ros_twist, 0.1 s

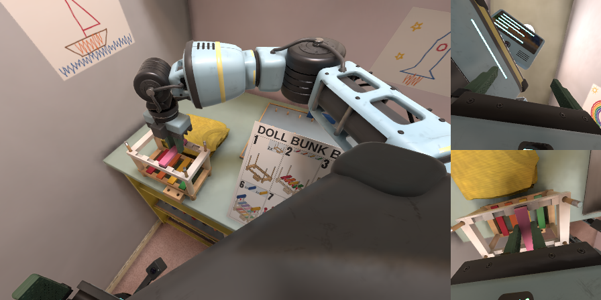R 537 -88 148, 0 0 -100, -83 -55 0, 21. L 225 92 306, 0 -20 98, 77 63 13, 110. Base. Head -30 50. Camera 161 -39 549, 56 -32 -76, -50 -87 0

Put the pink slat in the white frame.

right_twist: {linear: {x: -0.002, y: -0.003, z: -0.017}, angular: {x: 0.00, y: 0.00, z: 0.00}}
right_gripper: {position: 0.000}
left_twist: {linear: {x: 0.000, y: 0.000, z: 0.000}, angular: {x: 0.00, y: 0.00, z: 0.00}}
left_gripper: {position: 0.110}
cmd_vel: {linear: {x: 0.000, y: 0.000}, angular: {z: 0.00}}
head: {pan: 0.00, tilt: 0.00}
